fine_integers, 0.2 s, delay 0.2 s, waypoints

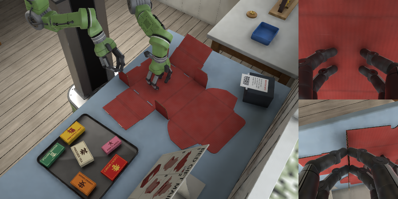R 355 -119 81, 49 13 -86, -1 99 15, 0, tips 18 -8 146, 18 5 146, -18 7 146, -18 -4 146. L 500 -1 18, 1 0 -100, -1 100 0, 39, tips 18 28 147, 18 -27 147, -18 -28 147, -18 28 147. Base. Camera 1061 -603 976, -43 42 -80, 69 73 1
35513,-11949,8141,438,26189,1944,0,1837,-791,14617,1842,502,14648,-1842,693,14573,-1842,-370,14581,49983,-69,1791,-136,31362,-8,3903,1835,2778,14692,1842,-2726,14662,-1842,-2783,14678,-1842,2842,14683,0,0,0

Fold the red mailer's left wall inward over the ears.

36528,-12026,8175,463,26224,1949,55,1837,-539,14523,1842,101,14471,-1842,493,14473,-1842,-214,14435,49763,3,510,-117,31308,-85,3990,1835,2770,14693,1842,-2763,14695,-1842,-2888,14690,-1842,2742,14683,0,-13,-11
